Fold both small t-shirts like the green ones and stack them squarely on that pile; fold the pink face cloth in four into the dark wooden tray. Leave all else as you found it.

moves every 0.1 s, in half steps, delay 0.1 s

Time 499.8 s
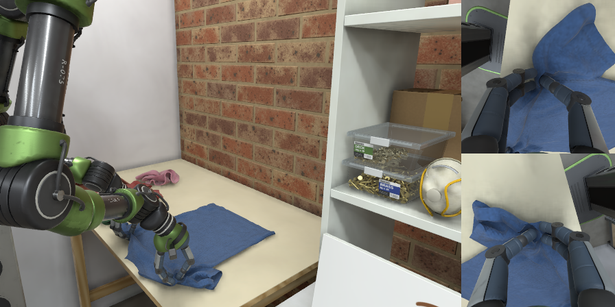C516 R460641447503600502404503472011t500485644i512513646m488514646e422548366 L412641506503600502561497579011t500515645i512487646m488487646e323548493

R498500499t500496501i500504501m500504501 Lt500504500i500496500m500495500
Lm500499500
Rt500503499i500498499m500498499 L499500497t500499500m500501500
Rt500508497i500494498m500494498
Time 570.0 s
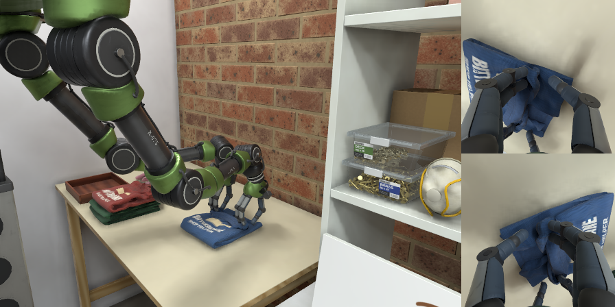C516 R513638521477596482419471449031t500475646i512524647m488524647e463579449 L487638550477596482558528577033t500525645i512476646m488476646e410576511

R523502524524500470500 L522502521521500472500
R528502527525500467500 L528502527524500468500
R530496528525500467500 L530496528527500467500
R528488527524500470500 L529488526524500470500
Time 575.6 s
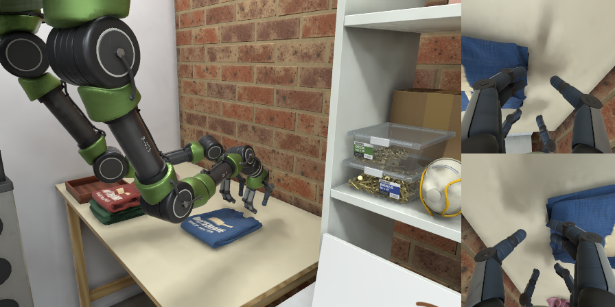C516 R523630535506598517420515442038t500472646i512527647m488527647e459584443 L503630558518598501566487574038t500528645i512473646m488473647e402581508

R482490468483508506500 L465490485498490518500
R486492476 L473494488497494514500
R490496486493504502500
R496498494497502501500
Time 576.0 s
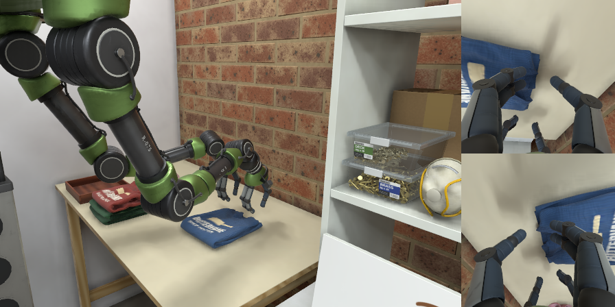C516 R521628530502600507417506444038t500472646i512527647m488527647e458583443 L497628556508600501564495577038t500528645i512473646m488473647e403581507

hold
hold
R495506492494500504500 L491506495497498508500
R490514486488502510500 L484514492495498513500
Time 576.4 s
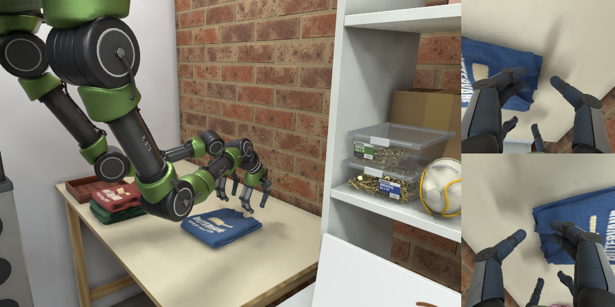C516 R520628529502600506417505445038t500472646i512527647m488527647e458583443 L496628556506600500564496577038t500528645i512473646m488473647e403581507

R488526481482502515500 L477526487492498521500
R487536478479502518500 L475536487489498524500
R488542481480502518500 L479542488487498523500
R491544484483502517500 L483544489488498521500
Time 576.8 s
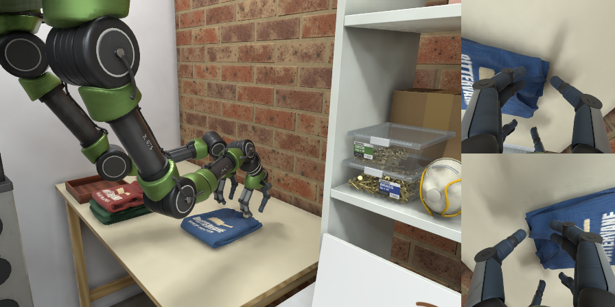C516 R519632526495600498416495446038t500472646i512527647m488527647e460582445 L493632555497600496563505578038t500528645i512473646m488473647e405580508

R492542488486500514500 L488542493489498517500
R494538493490500511500 L491536495491500512500
R495524496 L495526496
hold
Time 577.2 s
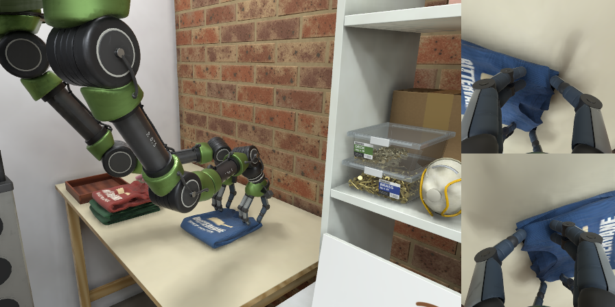C516 R517639524486598489417483447038t500472646i512527647m488527647e463580449 L491639553486599490561517578038t500528645i512473646m488473647e409577510

hold
hold
L498498499
hold
R499500497 L498500499
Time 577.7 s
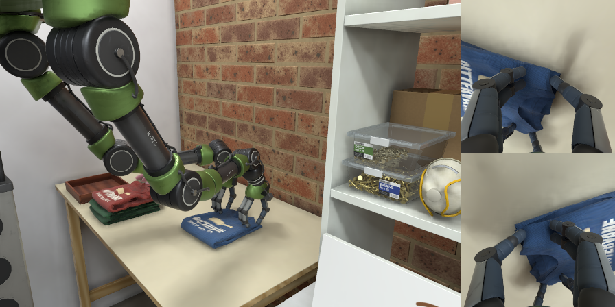C516 R517641524485598488417481448038t500472646i512527647m488527647e463579449 L491641553485598489561518577038t500528645i512473646m488473647e409577510

R499502497 L498502499
L496504499
R498502499 L496504499
R498502499 L496504499
R498502499
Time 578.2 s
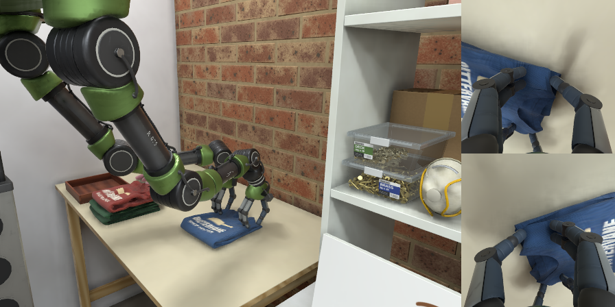C516 R517641524485598488417481447038t500472646i512527647m488527647e463579449 L491642553485598489561518577038t500528645i512473646m488473647e409577510

R496504499 L499504497
hold
L499504497
hold
L496504499
hold
Rt500499500 Lt500501501
hold
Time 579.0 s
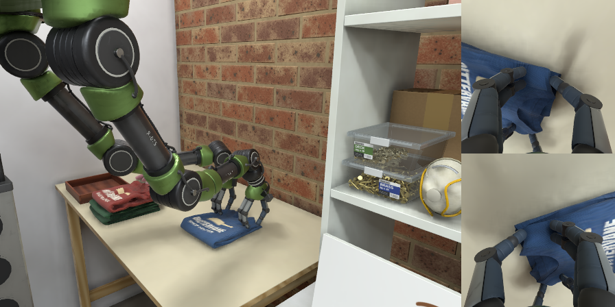C516 R517642524485598488417481447037t500472645i512527647m488527647e463579449 L491642553486598489561517577038t500528645i512473646m488473646e409577510

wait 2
Rt500504501i500494500m500495500 L497504497t500495500i500505500m500505500
R497504497499500502500 L495504496497500503500
R495504496499500504500t500504500m500495500 L494504493t500495500
R494504493t500505500i500494500m500494500 L494504493497500503500t500495500i500505500m500505500
R492502493497500503500t500505500i500494500m500495500 L494504493497500503500t500496500i500505500m500505500
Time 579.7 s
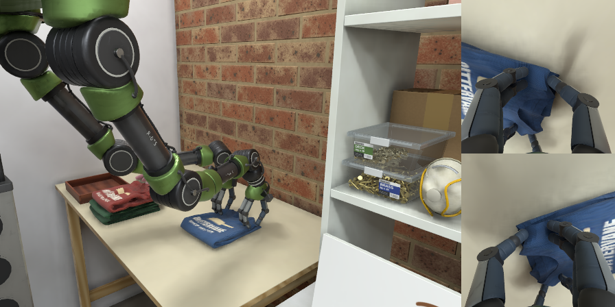C516 R517642524485598488417481447030t500475646i512522647m488523647e463579449 L491642553485598489561518577030t500524645i512476646m488476647e409577510

R492502493497500503500t500505500i500494500m500494500 L493504491t500496500m500505500
R491502495497500503500t500505500i500494500m500494500 L493502491498500506500t500496500i500505500m500505500
R491502495497500503500t500505500i500494500m500494500 L493504491t500496500i500505500m500506500
R491502495497500503500t500505500i500494499m500494499 L494504493496500505500t500496500i500505500m500506500
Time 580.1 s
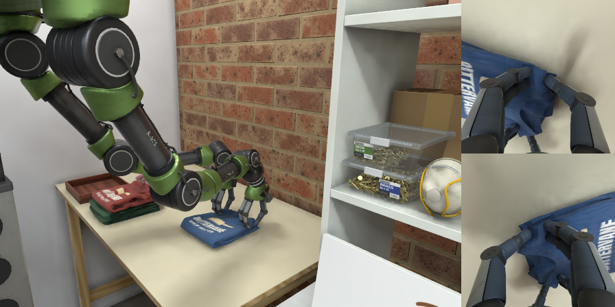C516 R516642523484598487417479448018t500481645i512516647m488517647e463579449 L490642552484598487561520577021t500519645i512481647m488480647e409577510

R491502495497500503500t500505500i500493499m500494499 L494504493t500496500i500505500m500506500
R491502495497500503500t500505500i500493500m500494500 L492504493497500503500t500496501i500505500m500506500
R493502495499500504500t500506500i500494500m500494500 L492502493t500496501i500506500m500506500
R493502495499500504500t500506500i500493500m500494500 L492504493499500504500t500495500i500506500m500506500
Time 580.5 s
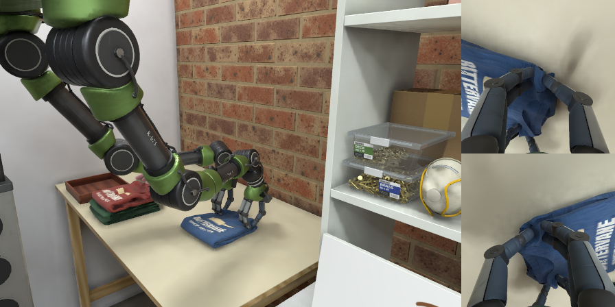C516 R515642523482597485418477448010t500485646i512511647m488512647e463579449 L489642551482597486560523577013t500515646i512486647m488485647e410576510

R493504495499500504500t500502499i500492499m500493499 L493504491t500493499i500506499m500507499
R493504495497500503500i500492499m500493499 L494504493499500504500t500497499i500507499m500507499
R493504495i500492499m500492499 L494504493i500507499m500507499
Ri500497498m500492499 Li500507499m500501499
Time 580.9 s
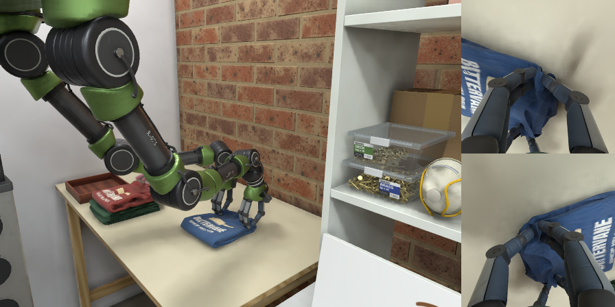C516 R514642522480597485418475448005t500485646i512507648m488509648e463579449 L489642550480597485560524577007t500513647i512489648m488489647e410576510

Rt500504498i500495497m500496498 Li500508499
Rt500517493i500486493m500487493 Li500508499
Rt500528485i500477488m500479488 Lt500495498i500505498m500502499
R499502497t500533480i500473484m500474484 Lt500483492i500514493m500512496
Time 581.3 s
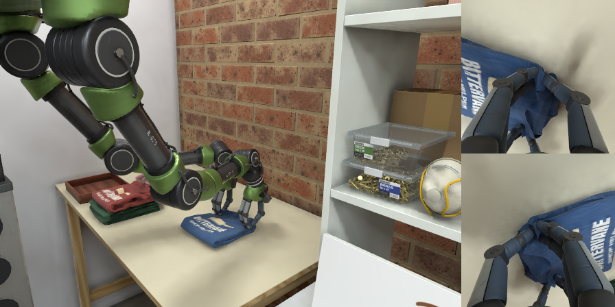C516 R514642522480597484418475449002t500485646i512504647m488505647e463579450 L489642550480597484560525576006t500514647i512493649m488490646e410576510

Rt500532481m500475485 Lt500472485i500522487m500520491
Lt500467480i500527484m500525488
R498502499 L498504499t500469481
Lm500523488
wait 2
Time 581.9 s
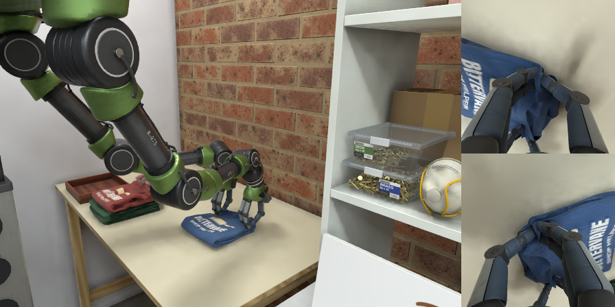C516 R514642522480597484418474449001t500487645i512504647m488505647e463579450 L488642550480597484559525576001t500511645i512493648m488492646e410576510

L498504499500500500500
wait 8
R499494497 L498494499501500498500
R497484497503500499500 L496486499
R497474497503500497500 L496474499501500496500
R495464496504500495500 L495464496504500495500
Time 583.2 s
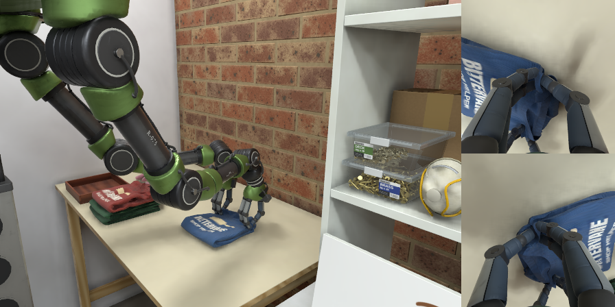C516 R514641522480597484418474449001t500487645i512504647m488505647e463579449 L488641550480597484559525576001t500511645i512493648m488493646e410576510

R493456495505498493500 L494454493505500493500
R490452492505500493500 L492450493505500491500
R490452492507500492500 L488452491505500493500
R490456492507500494500 L488456491507500494500
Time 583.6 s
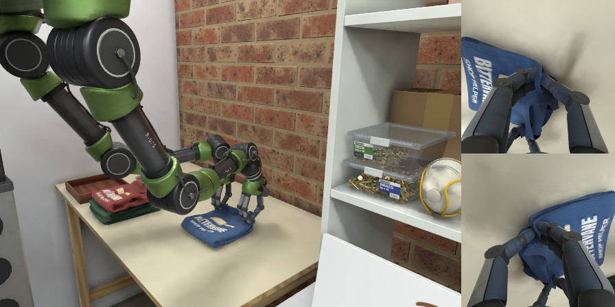C516 R513635521483598486418478448000t500487645i512504647m488505647e461581447 L488635549483598486560521577001t500511645i512493648m488493646e407579508

R491462490505500493500 L491460490507500494500
R491468490504500495500 L491468490
R492478493 L494478493503500497500
hold
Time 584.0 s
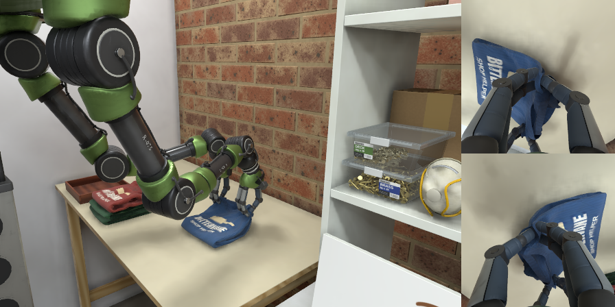C516 R512629520486598489417483447000t500487645i512504647m488505647e459583444 L487629548487599489561517578001t500511645i512493648m488493645e404581506

hold
L498498499
hold
hold
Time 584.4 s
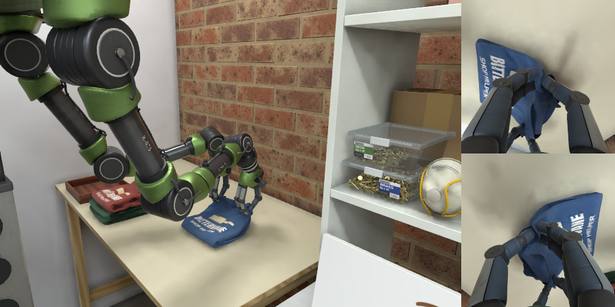C516 R512627520487599490417484447000t500487645i512504647m488505647e458583444 L486627548487599490561516578001t500511645i512493648m488493645e403581506

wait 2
R499498497501500498500
R499496497 L498498499
R498490499e501490503 L498490499e501492503
R498478499e503478503 L498478499e501480503
R498464499e503462503 L498464499e501464503
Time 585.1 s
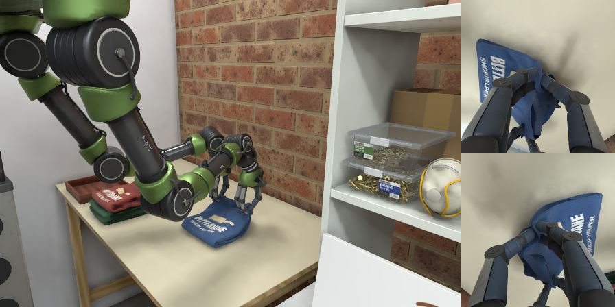C516 R512627520488599490417484447000t500487645i512504647m488505647e458583443 L486627548487599490561516578001t500511645i512493648m488493645e403581506

R498450499e503452503 L498450499e501452503
R499438497e503444503 L499438497e501446503
R499432497e505442504 L499432497e503444503
R499436497e505442504 L499434497e503444503
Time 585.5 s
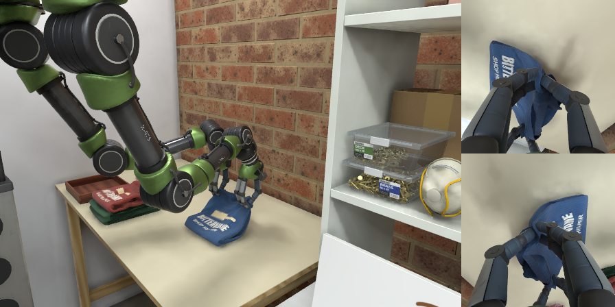C516 R512620520488599490417484447000t500487645i512504647m488505647e458577443 L486620548487599490561516578001t500511645i512493648m488493645e403575506

R498442499e503444503 L498442499e501444503
R498446499e503444503 L498446499e501444503
R498444499e503444503 L498446499e501444503
R498446499e503444503 L498446499e501444503
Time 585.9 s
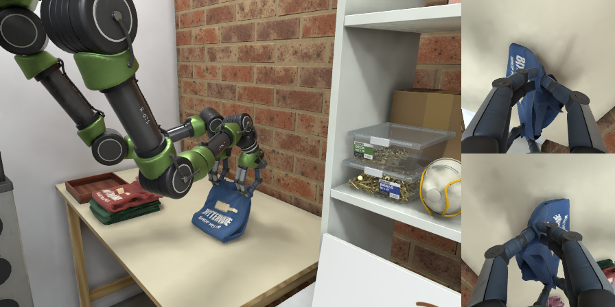C516 R512611520488599490417484447000t500487645i512504647m488505647e458568444 L486611547487599490561515578001t500511645i512493648m488493645e403566506

R498446499e503444503 L498446499e501444503
R498446499e503444503 L498444499e501444503
R499444497e503444503 L498444499e501444503
R499444497e503444503 L498446499e501444503
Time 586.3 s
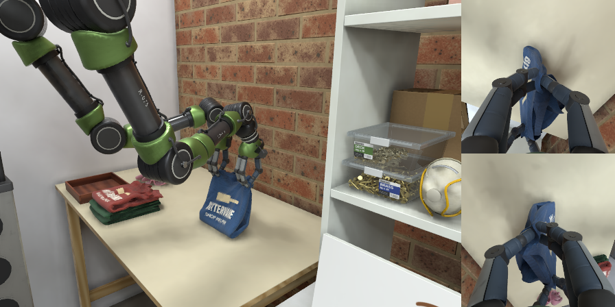C516 R512601520488599490417484447000t500487645i512504647m488505647e458559444 L486601548487599490561516578001t500511645i512493648m488493645e403557506

R499444497e503444503 L498446499e501444503
R498444499e503444503 L497444497e501444503
R498444499e503444503 L497444497e502444501
R498446499e503444503 L499446497e502444501
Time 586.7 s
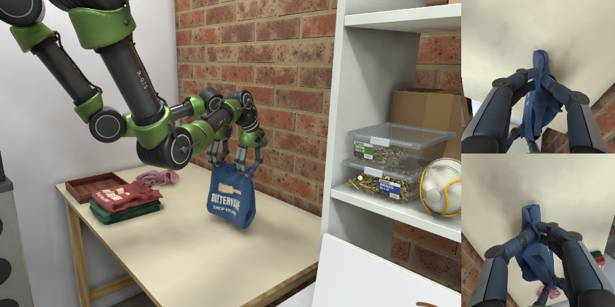C516 R512592520488599490417484447000t500487645i512504647m488505647e458550444 L486593548487599490561516578001t500511645i512493648m488493645e403548506

R498452499e501444503 L498452499e501444503
R498464499e502450501 L498464499e499452502
L498478499
hold
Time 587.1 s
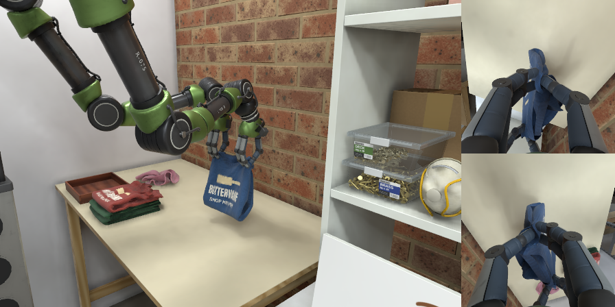C516 R512584520488599490417484447000t500487645i512504647m488505647e458541444 L486585548487599490561516578001t500511645i512493648m488493645e403539506

hold
hold
hold
R499496497
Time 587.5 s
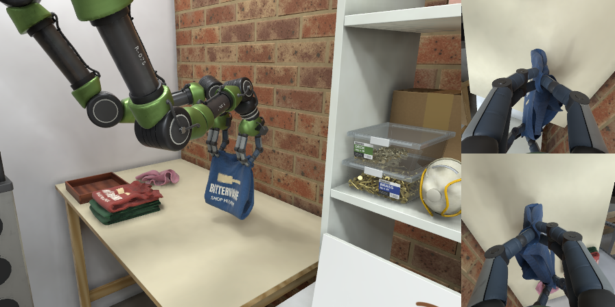C516 R512584520488599490417484447000t500487645i512504647m488505647e458540443 L486584548487599490561516578001t500511645i512493648m488493645e403538506

hold
hold
R481494487 L481494487501500498500
R467490475 L467490475
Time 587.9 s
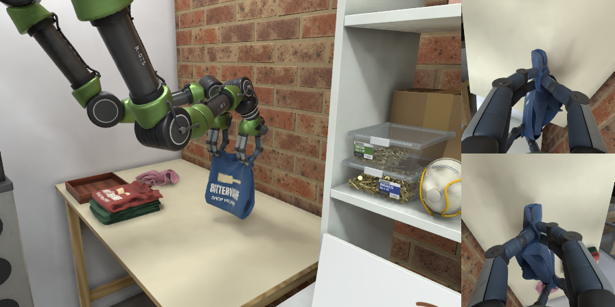C516 R512584520488599490417484447000t500487645i512504647m488505647e458540443 L486584548487599490561516578001t500511645i512493648m488493645e403538506

R452488463 L452486463
R444486456 L446484457
R439484452 L439484452
R433484450 L434484448
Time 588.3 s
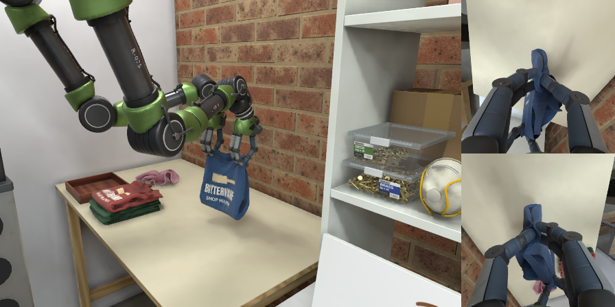C516 R506582515488599490417485447000t500487645i512504647m488505647e454543438 L480582543488599490561515578001t500511645i512493648m488493645e397541503

R428482446501500498500 L426482445500500500500
R421482441 L421482441501500498500
R415480435 L415480435
R410478431 L409478428
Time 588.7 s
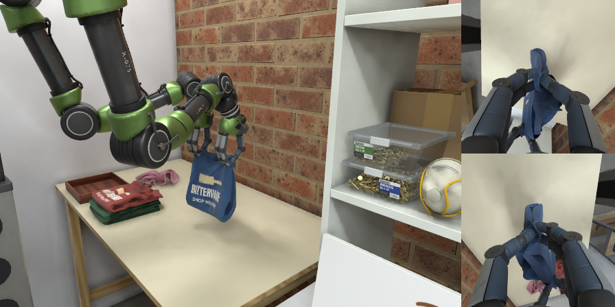C516 R496580508489599491417485447000t500487645i512504647m488505647e447546429 L471580536489599491561514578001t500511645i512493648m488493645e386546497

R405478427500498500500 L405476427500498500500
R404478424 L404476424500498500500
R404478424 L404478426
R405478427500500500500 L405478427
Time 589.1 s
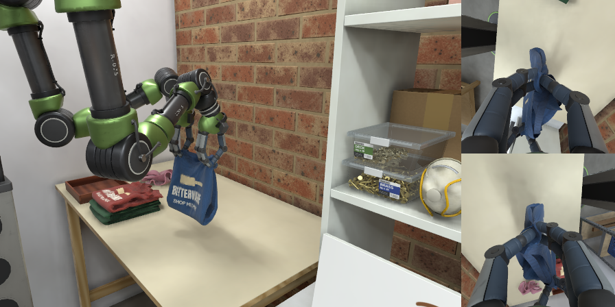C516 R480576495490599491417486446000t500487644i512504647m488505647e440549416 L454576523490599491561513578001t500511645i512493648m488493645e371549491

R409478428 L409478430500500500500
R414480432501500498500 L413480434501498498500
R421480437 L420482439
R427482443 L425482443
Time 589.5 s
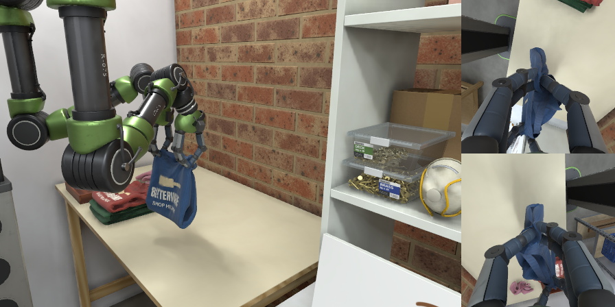C516 R465573484490599492417487446000t500487644i512504647m488505647e435549402 L439573511491599492560512579001t500511645i512493648m488493645e356549488

R434484448 L432484447
R439486452 L439484452
R444486456 L443486458
R450488462500500500500 L450488462
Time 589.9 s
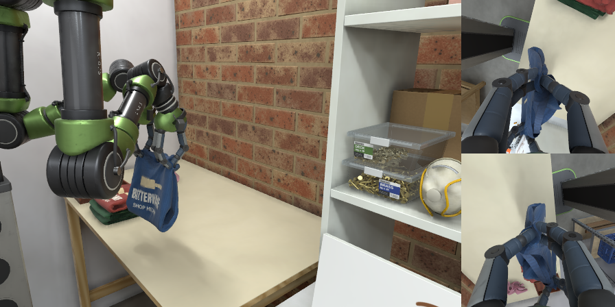C516 R454570475491599492417488446000t500487644i512504647m488505647e434548392 L428570502491599492560512579001t500511645i512493647m488493645e344548487

R465492472 L465492474
L480494484500500500500
hold
hold
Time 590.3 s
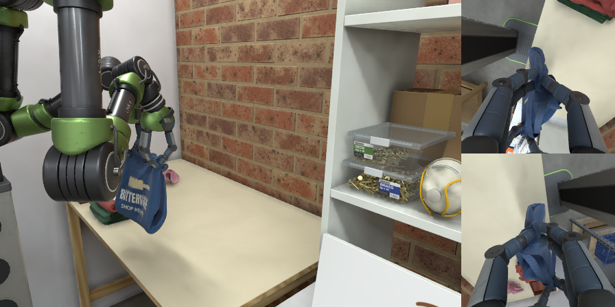C516 R447569470491599492417488446000t500487644i512504647m488505647e435547387 L422569498491599492560512579001t500511645i512493647m488493645e337547488

L500500500
hold
hold
hold
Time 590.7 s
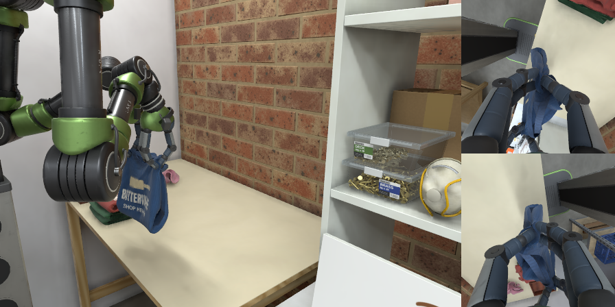C516 R447569470491599492417488446000t500487644i512504647m488505647e435547387 L422569497491599492560512579001t500511645i512493647m488493645e337547489

hold
hold
hold
hold
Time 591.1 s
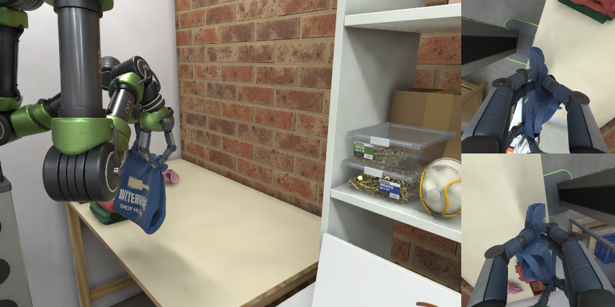C516 R447569470491599492417488446000t500487644i512504647m488505647e435547387 L421569497491599492560512579001t500511645i512493647m488493645e337547489

hold
hold
hold
B500502500
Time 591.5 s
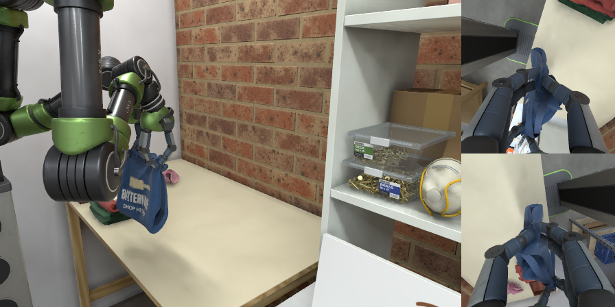C516 R447569470491599492417488446000t500487644i512504647m488505647e435547387 L421569497491599492560512579001t500511645i512493647m488493645e337547489

B500508499
B501517498
B501527497
B501535497
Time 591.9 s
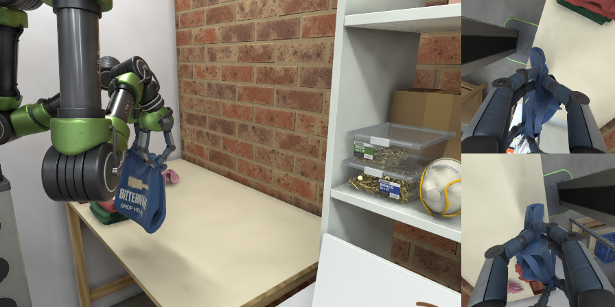C516 R446569471491599492417488446000t500487644i512504647m488505647e433547389 L420569499491599492560512579001t500511645i512493647m488493645e335547491

B501543496
B502549495
B502554495
B502558494
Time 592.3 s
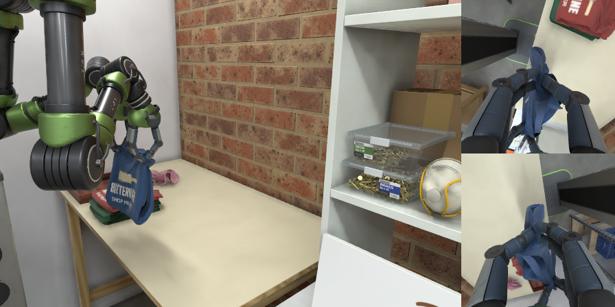C516 R434569485491599492416488447000t500487644i512504647m488505647e421547402 L408569513491599492561512578001t500511645i512493648m488493645e324547505

B502562494
B503564494
B503564494
B502563493
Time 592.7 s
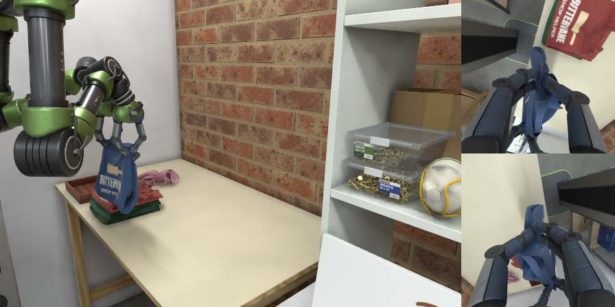C516 R417569504491599492415488449000t500487644i512504647m488505647e403547422 L393569533491599492563512577001t500511645i512493648m488493645e308547527

B502562493
B502559494
B502554495
B502548495
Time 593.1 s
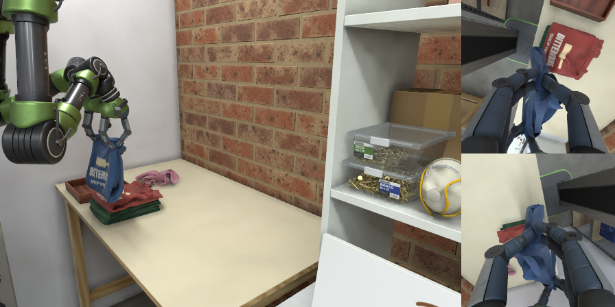C516 R402569522491599492414488450000t500487644i512504647m488505647e385547442 L378569551491599492564512576001t500511645i512493648m488493645e292547549

B502542496
B501535497
B501527497
B500518498
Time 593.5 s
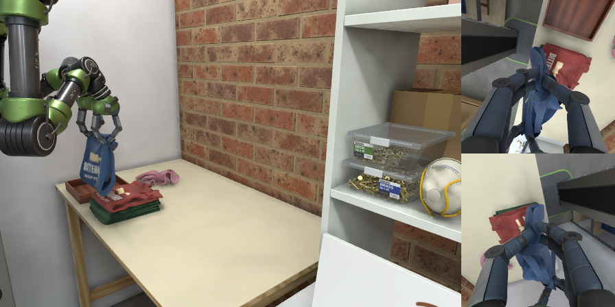C516 R389569539491599492413488452000t500487644i512504647m488505647e372547456 L365569568491599492565512575001t500511645i512493648m488493645e281547564

B500509499
hold
hold
hold
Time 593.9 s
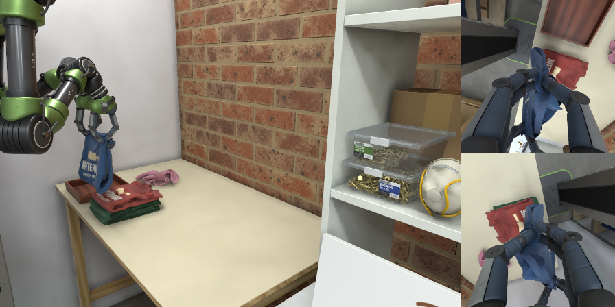C516 R386569543491599492413488452000t500487644i512504647m488505647e369547460 L362569572491599492565512575001t500511645i512493648m488493645e278547569

hold
hold
hold
hold
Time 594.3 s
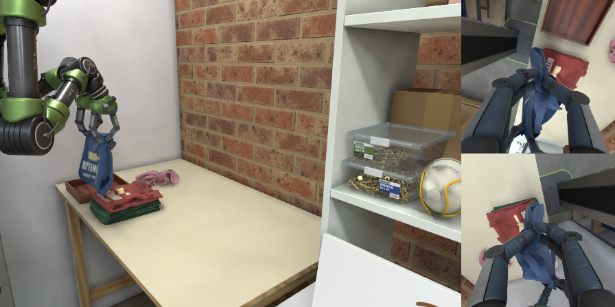C516 R387569542490599493413488452000t500487644i512504647m488505647e369547460 L363569571491599492565512575001t500511645i512493648m488493645e278547568

hold
hold
hold
hold
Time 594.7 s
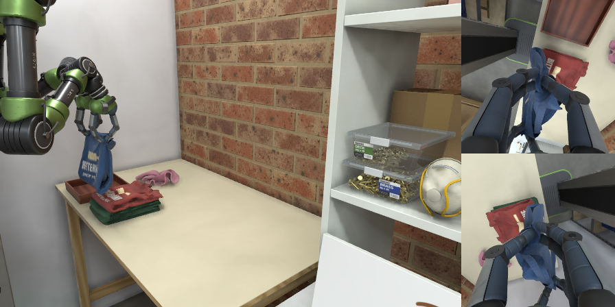C516 R387569542490599492413488452000t500487644i512504647m488505647e369547460 L363569572491599492565512575001t500511645i512493648m488493645e278547568

hold
R501510496 L506510502
R503520492 L516520504
R505530491500502500500 L522530504500502500500
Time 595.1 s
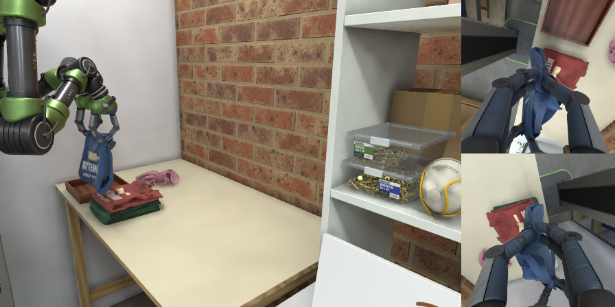C516 R387569542490599493413488452000t500487644i512504647m488505647e369547460 L363569572491599492565512575001t500511645i512493648m488493645e278547568

R505536491 L523536502
R505544491 L520544503
R504552495 L516552504
R503560499 L512560507
